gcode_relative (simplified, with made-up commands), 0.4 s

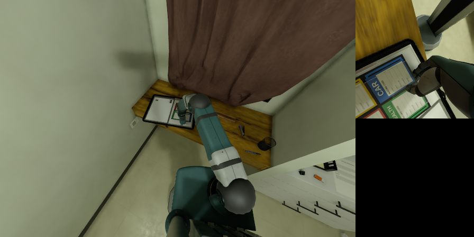R 622 231 836, 60 17 -78, -75 -20 -63, 19, tips 16 30 124, 21 64 125, 4 64 126. Base. Camera 11 183 1734, 56 8 -82, 14 -99 0

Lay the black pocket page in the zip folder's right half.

G91 G1 X-13.8 Y0.2 Z0.3 A0.1 B0.3 C0.4 S18.7
M100 (index) -0.3 -1.1 0.5
